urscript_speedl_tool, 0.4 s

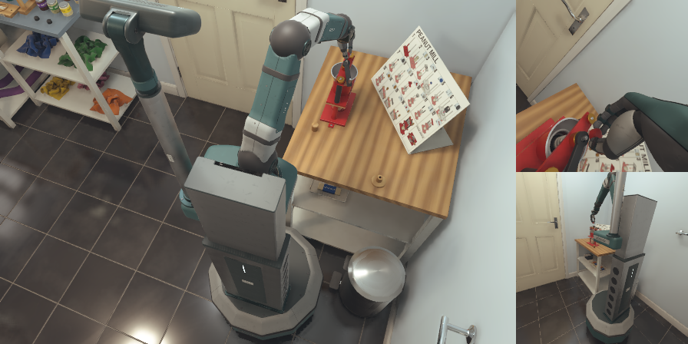R 270 1055 1125, 20 98 -6, 30 0 95, 14, tips 15 30 124, 23 59 125, 6 59 125. Base. Camera 2125, -5 86 51, 100 6 0

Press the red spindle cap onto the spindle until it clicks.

speedl(in_tool([0.007, -0.001, 0.028, 0.00, 0.00, 0.00]), a=5)
rq_move(254)
set_thumb([0.000, 0.000, 0.000])
set_index([0.000, 0.000, 0.000])
set_middle([0.000, 0.000, 0.000])
set_base([0.000, 0.000, 0.000])
